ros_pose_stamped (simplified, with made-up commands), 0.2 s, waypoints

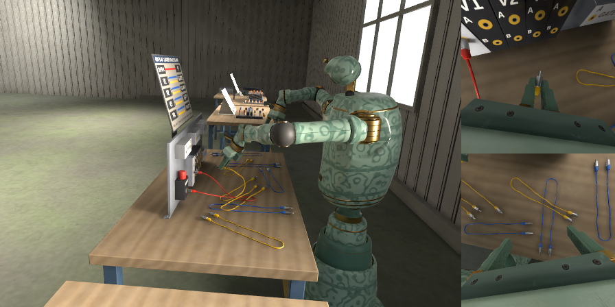R 387 -324 1068, 38 15 -91, 38 -93 1, 110. L 610 0 958, 48 -28 -83, -50 -87 1, 13. Base. Camera 494 1472 1429, 5 -96 -27, -100 -6 4
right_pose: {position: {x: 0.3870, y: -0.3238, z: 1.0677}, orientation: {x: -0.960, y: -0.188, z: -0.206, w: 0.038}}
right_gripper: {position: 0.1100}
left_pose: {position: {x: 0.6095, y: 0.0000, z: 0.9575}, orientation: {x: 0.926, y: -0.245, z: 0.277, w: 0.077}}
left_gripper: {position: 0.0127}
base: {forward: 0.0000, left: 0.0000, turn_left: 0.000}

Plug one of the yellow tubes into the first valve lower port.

right_pose: {position: {x: 0.3870, y: -0.3239, z: 1.0677}, orientation: {x: -0.960, y: -0.188, z: -0.206, w: 0.038}}
left_pose: {position: {x: 0.6233, y: 0.0192, z: 0.9574}, orientation: {x: 0.943, y: -0.168, z: 0.282, w: 0.052}}
left_gripper: {position: 0.0000}
base: {forward: 0.0001, left: 0.0000, turn_left: 0.000}
